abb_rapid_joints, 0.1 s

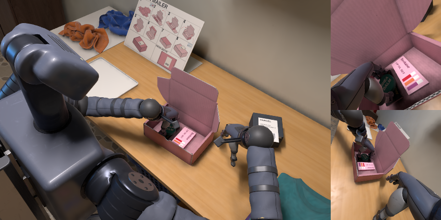R joints 46 60 -41 113 81 -68 -10, 498 -224 944, 2 2 -100, 62 79 3, 96, tips 15 -12 123, 21 105 124, 4 106 125, -13 106 122, -28 104 102. L joints 35 19 -58 111 6 -98 65, 494 45 814, 0 0 -100, -99 -12 0, 55, tips 14 -18 124, 21 -93 127, 4 -84 125, -13 -86 122, -28 -104 102. Torso joints 666. Base. Camera -92 -463 1752, 51 46 -73, 70 -71 4
T_ROB_R: MoveAbsJ [46.1,60.2,-40.7,113.4,81.2,-68.2,-10.3], vmax, fine, tool0;
T_ROB_R: g_MoveTo 96.0;
T_ROB_R: Set_thumb [14.8,-12.0,123.0];
T_ROB_R: Set_index [21.4,105.3,124.4];
T_ROB_R: Set_middle [4.2,106.3,125.4];
T_ROB_R: Set_ring [-12.7,106.4,121.8];
T_ROB_R: Set_little [-28.1,104.1,102.3];
T_ROB_L: MoveAbsJ [34.9,18.6,-57.6,110.8,6.0,-97.5,65.0], vmax, fine, tool0;
T_ROB_L: g_MoveTo 55.3;
T_ROB_L: Set_thumb [14.5,-18.4,124.2];
T_ROB_L: Set_index [20.8,-93.4,127.2];
T_ROB_L: Set_middle [3.5,-84.0,125.4];
T_ROB_L: Set_ring [-12.7,-86.1,121.8];
T_ROB_L: Set_little [-28.0,-104.1,102.4];
Set_torso [666.1];
Set_base [0.0,0.0,0.0];

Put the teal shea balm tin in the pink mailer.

T_ROB_R: Set_thumb [14.7,-12.2,123.3];
T_ROB_R: Set_index [21.4,105.5,124.3];
T_ROB_R: Set_middle [3.7,106.2,126.0];
T_ROB_R: Set_ring [-12.8,106.6,121.8];
T_ROB_R: Set_little [-27.9,103.3,102.5];
T_ROB_L: g_MoveTo 40.9;
T_ROB_L: Set_thumb [15.0,-20.9,123.7];
T_ROB_L: Set_index [20.8,-94.1,127.1];
T_ROB_L: Set_middle [4.0,-81.0,124.9];
T_ROB_L: Set_ring [-12.8,-86.0,121.7];
T_ROB_L: Set_little [-28.0,-104.2,101.8];
